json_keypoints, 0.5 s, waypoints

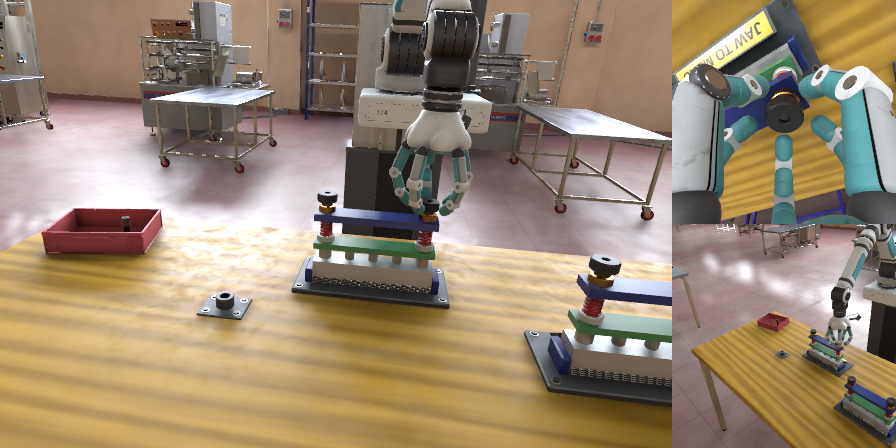R 604 28 173, 0 0 -100, 100 5 0, 52, tips 0 -34 147, 32 -10 146, 20 28 147, -20 27 146, -32 -10 146. Camera 1343 -81 411, -93 -6 -37, -8 100 4
{"arm": {"points": [604.4, 28.2, 292.8, 568.3, 26.2, 172.9, 640.0, 29.6, 172.7], "thumb": [0.0, -33.7, 146.7], "index": [31.8, -10.0, 146.2], "middle": [20.2, 27.6, 146.6], "ring": [-20.0, 27.2, 146.3], "little": [-32.3, -10.2, 146.1]}}

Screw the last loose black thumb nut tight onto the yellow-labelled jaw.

{"arm": {"points": [605.9, 28.4, 292.8, 577.2, 27.4, 172.9, 633.7, 28.6, 172.7], "thumb": [0.0, -24.8, 146.7], "index": [25.3, -8.2, 146.3], "middle": [15.3, 21.0, 146.7], "ring": [-15.7, 21.3, 146.4], "little": [-26.2, -8.8, 146.1]}}
